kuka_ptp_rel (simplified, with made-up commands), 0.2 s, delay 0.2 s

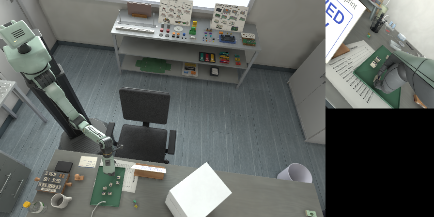R joints -17 18 94 -26 -85 43, 669 98 30, 0 0 -100, 86 -50 0, 6, tips 20 39 148, 21 75 149, 8 53 82, -13 48 73. Torso joints 578. Base. Camera 1165 103 1500, -43 35 -84, 57 82 5

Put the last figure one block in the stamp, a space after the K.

PTP_REL {A1 1.07, A2 0.63, A3 5.36, A4 0.28, A5 -5.09, A6 -3.04}
GRIP(0.0)
SET_middle({middle_x 0.1, middle_y 0.1, middle_z -1.6})
SET_ring({ring_x 0.0, ring_y 0.9, ring_z -1.9})
